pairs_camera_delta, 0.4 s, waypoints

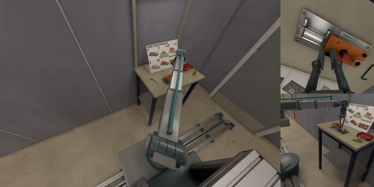R 367 -225 1023, 0 64 77, -58 63 -52, 15. Base. Camera 1558, 0 -64 -77

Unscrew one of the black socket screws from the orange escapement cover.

position x=+0 y=+0 z=+0 rotation rx=+0.2 ry=+29.7 rz=+36.5 grip=-8 | base forward=+0 left=+0 turn_left=+0.0
